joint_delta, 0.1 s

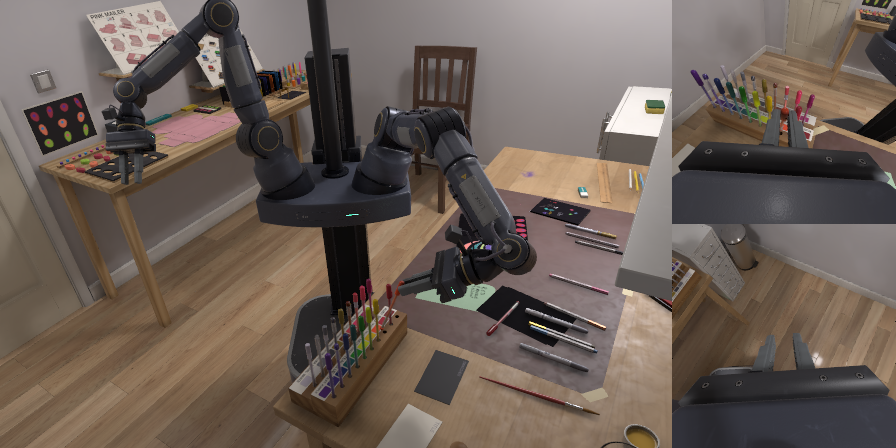R joints 46 -13 -12 113 27 48 -79, 313 -480 347, 60 2 -80, 3 -100 0, 24. L joints 7 69 -31 46 -118 -103 49, 591 191 195, -17 -88 -44, -98 19 -1, 10. Torso joints 538. Base. Camera 1366 161 820, -85 -11 -51, -7 99 -10

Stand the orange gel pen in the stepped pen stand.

L504503500500502502498490 B500500500
